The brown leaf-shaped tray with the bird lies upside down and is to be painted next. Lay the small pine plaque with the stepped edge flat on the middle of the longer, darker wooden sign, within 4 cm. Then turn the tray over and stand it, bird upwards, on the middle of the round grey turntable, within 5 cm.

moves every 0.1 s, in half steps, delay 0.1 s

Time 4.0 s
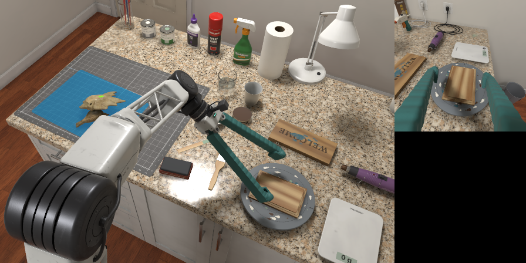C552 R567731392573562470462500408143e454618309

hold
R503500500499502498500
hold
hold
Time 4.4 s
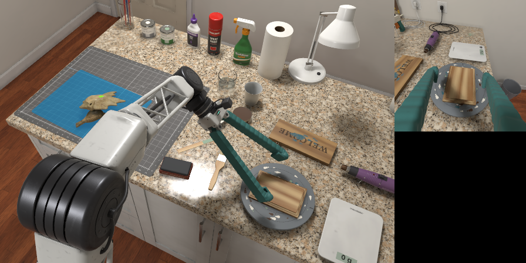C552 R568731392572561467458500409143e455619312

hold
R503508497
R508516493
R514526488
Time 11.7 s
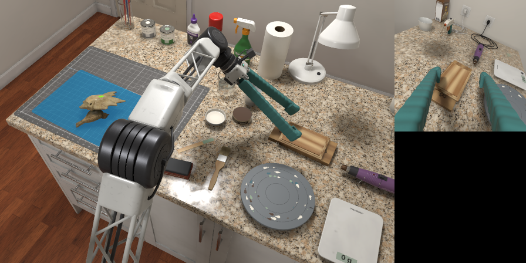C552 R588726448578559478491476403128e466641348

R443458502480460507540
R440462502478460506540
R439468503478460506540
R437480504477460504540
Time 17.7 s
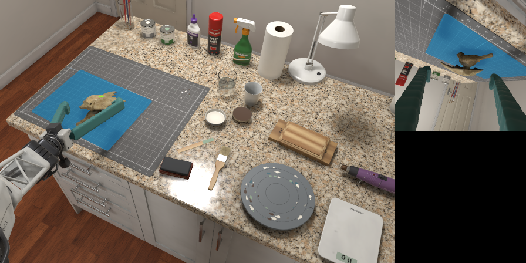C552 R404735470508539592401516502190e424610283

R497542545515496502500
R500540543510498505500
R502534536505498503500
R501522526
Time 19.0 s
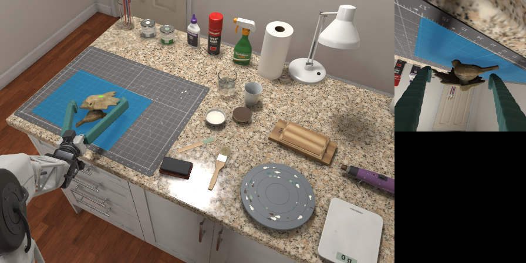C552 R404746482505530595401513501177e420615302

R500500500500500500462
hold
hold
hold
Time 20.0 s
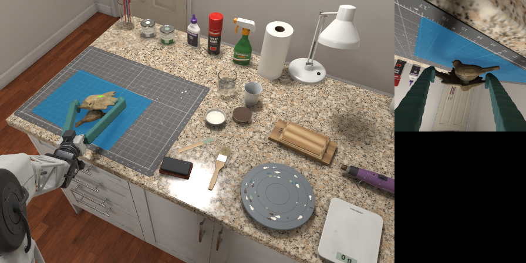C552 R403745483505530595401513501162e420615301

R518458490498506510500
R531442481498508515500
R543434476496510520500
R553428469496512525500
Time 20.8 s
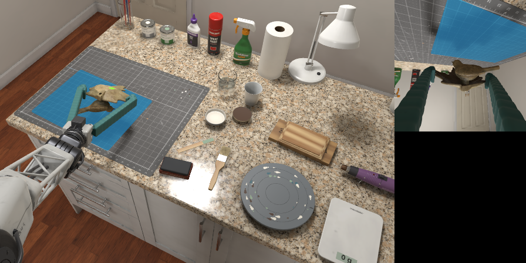C552 R421722472507538592403482515162e432607269

R572456458495518534500
R575470458496518532500
R578482455494518532500
R581492456494520532500
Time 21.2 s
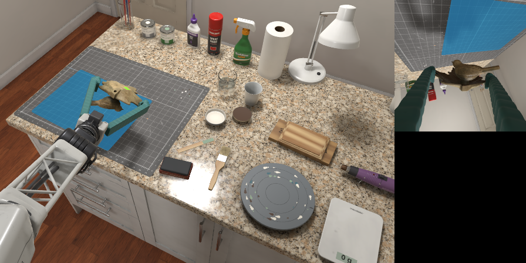C552 R437714463507544590413459527162e435606254

R579500457492520531500
R566506466494516524500
R548508476496512517500
R539510481498510513500
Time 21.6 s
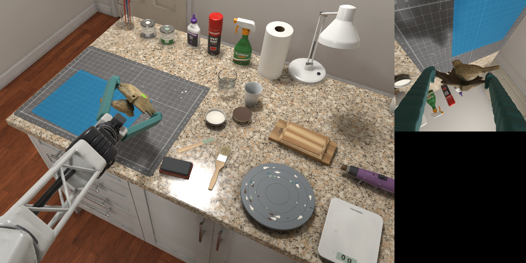C552 R451712455507550587427444538162e435606247

R538508480498510513500
R544504477498510515500
R559506470496514522500
R572504461497516530500
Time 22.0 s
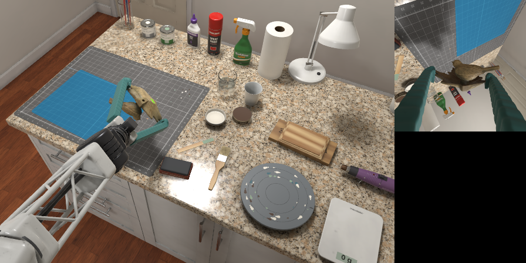C552 R459713451507552585437436544162e434606244

R580504454498520531500
R581506456498522531500
R578508455498522531500
R575508458498522531500
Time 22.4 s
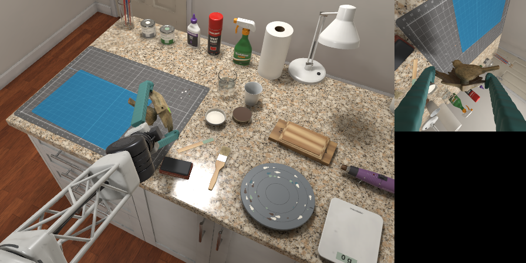C552 R475712442504554584460424551162e432606240

R574506457498522531500
R572506458498522531500
R571504459499522530500
R569504461499522530500
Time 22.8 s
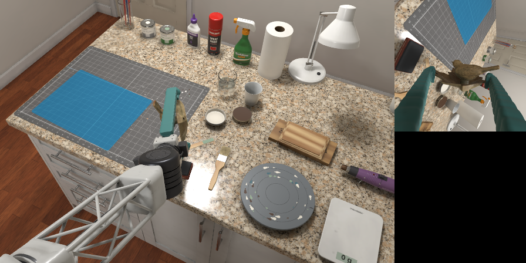C552 R491713433502555584487417554162e431606241

R566504460501520531500
R566502460502520533500
R568502462504520531500
R568502462505520530500
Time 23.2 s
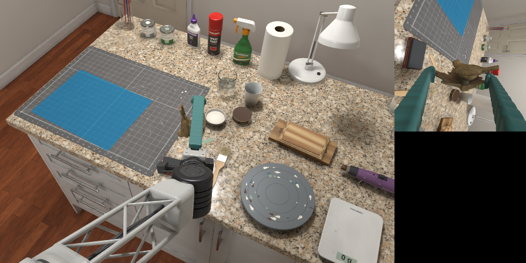C552 R507713424500553585519416552162e431606244

R565502462505520530500
R565500462506520532500
R565502465506520532500
R565502465506520532500
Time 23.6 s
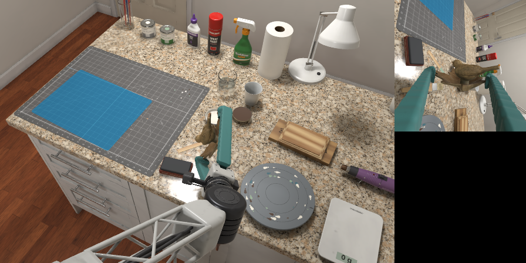C552 R521713415499547588546422542162e435606247

R563498466508518530500
R562498464511518530500
R560504466511518530500
R560506466512516532500
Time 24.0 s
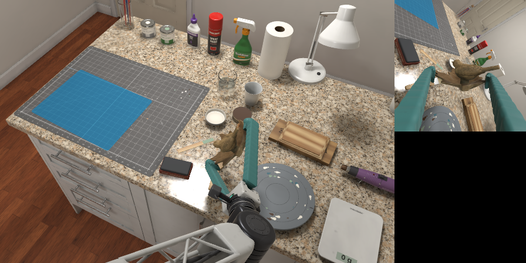C552 R533713409500541591565431531162e441606251

R557510468511516533500
R556518470511514533500
R552524471509514532500
R551530474512514532500
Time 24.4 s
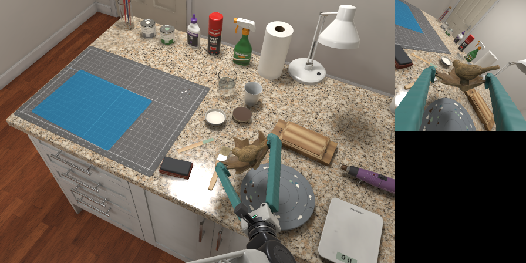C552 R546716402501533594583447518162e453607256

R549530473512514532500
R549532473512512532500
R549534473511512533500
R549534473513512533500
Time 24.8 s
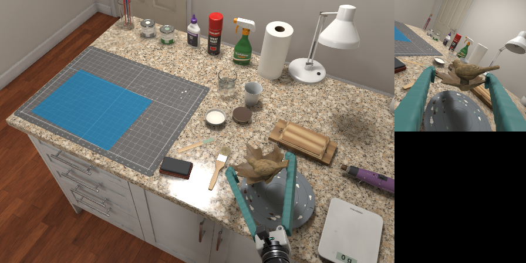C552 R556723396503524597595468505162e469610260

R546534473514512531500
R547534475512510529500
R543536476510508526500
R538536480510508520500
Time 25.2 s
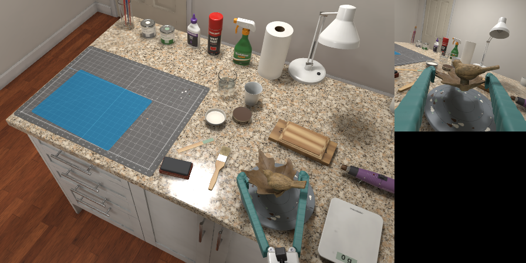C552 R567731390506515599600492495162e486614263

R529532485508508515500
R520526490504504510500
R512520492
R506512495
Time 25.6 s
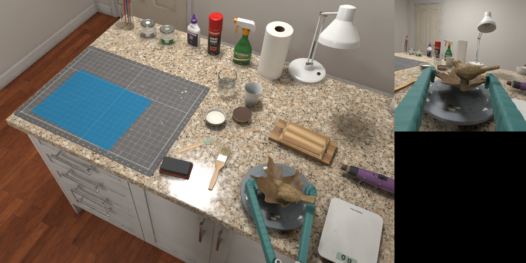C552 R572737387509510599600502491162e497618264

R502504499500500500500
hold
hold
R499498498
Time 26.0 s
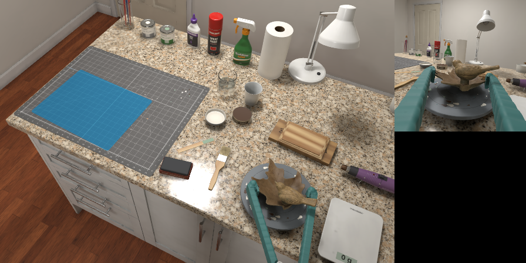C552 R573738387508510599600502491162e498619265

hold
hold
R502502499
R502504496
R502508496
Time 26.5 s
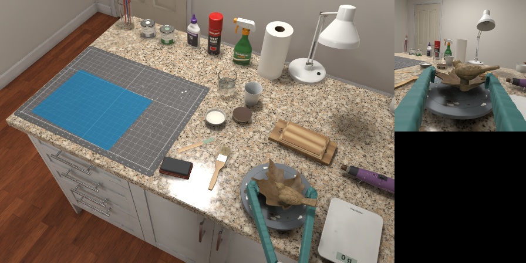C552 R573739387508510599600502491162e499619264

R502508496
R502510496
R500510497
R500510500
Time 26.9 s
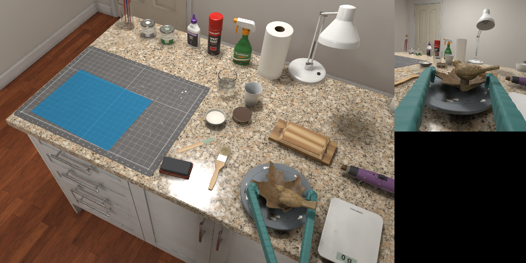C552 R573741386509510599600502491162e501620265

R500510500
R500508500
R500508500
R500498500
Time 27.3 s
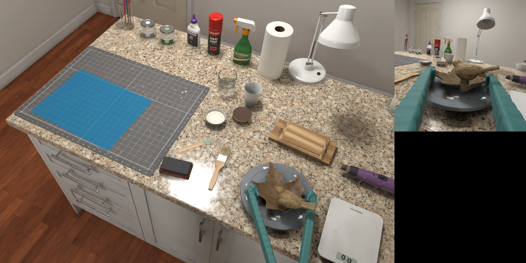C552 R573743386508510599600502491162e503620265

hold
hold
hold
hold
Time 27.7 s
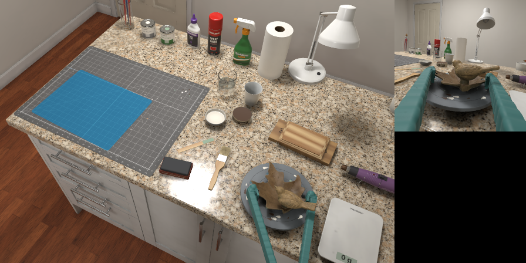C552 R573743386508510599600502491162e502620265

hold
R500500500500500500528
hold
hold
hold
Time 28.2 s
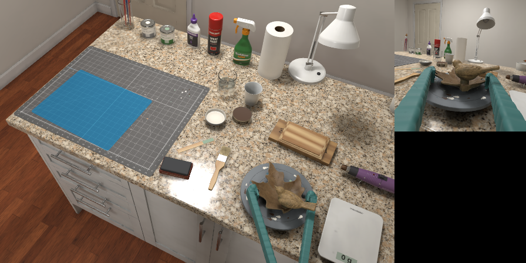C552 R573743386508510599600502491167e502620265

hold
hold
hold
hold
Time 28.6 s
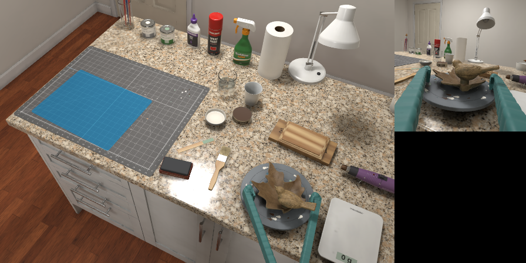C552 R574743386508510599600502491190e502620265

R499498496
R498496489
R498494473
R496490459
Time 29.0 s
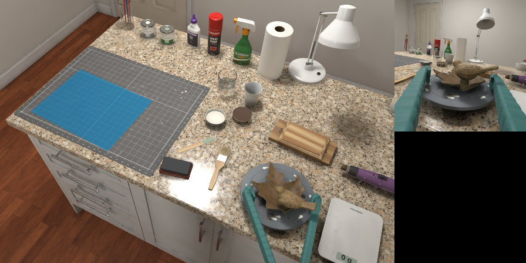C552 R573742383509510599600502491190e501620263

R494482441497500500500
R492474427493498501500
R493462419487496503500
R493456419480494504500
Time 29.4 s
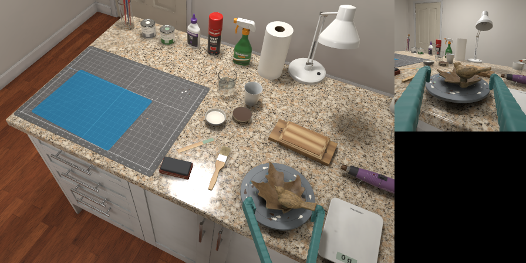C552 R572737368507515599600503492190e491615255

R491450423474494501500
R495450430470498499500
R494452439467500499500
R495458449470502499500
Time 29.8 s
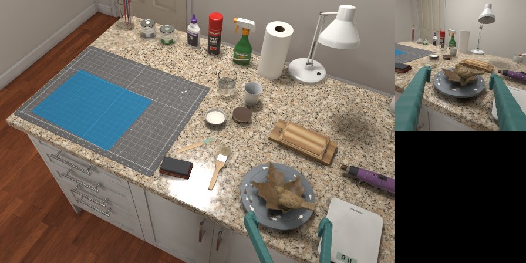C552 R570725351505537593600502494190e466609249

R498466459475504498500
R501476470482504497500
R500484482489504496500
hold
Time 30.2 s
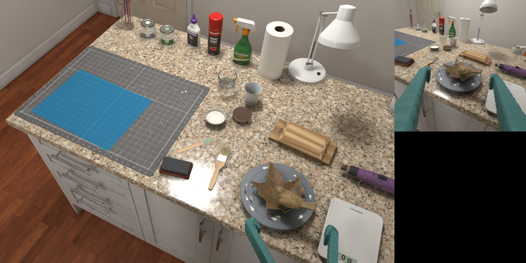C552 R570721346507547588600500492190e451607248

hold
hold
hold
hold
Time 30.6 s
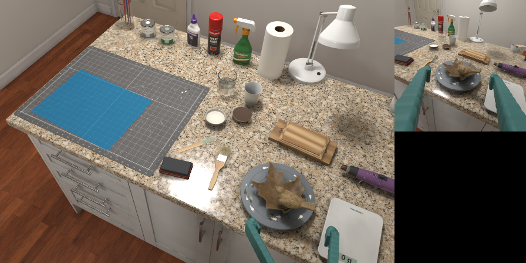C552 R570721346508547588600500491190e450607248

hold
hold
hold
hold
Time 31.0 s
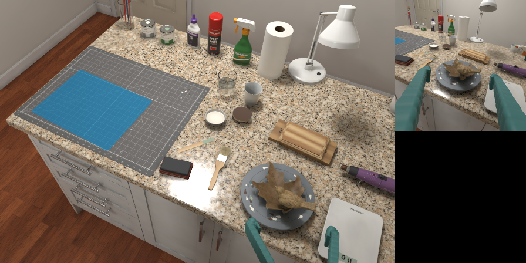C552 R570721346508547588600500491190e450607248

hold
hold
hold
hold
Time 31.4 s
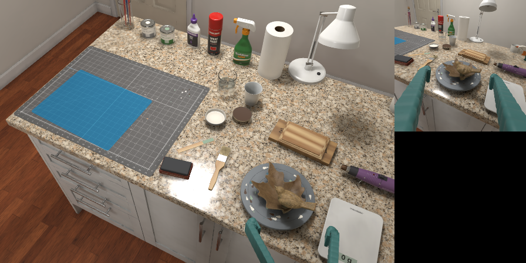C552 R570721346508547588600500491190e450607248

done
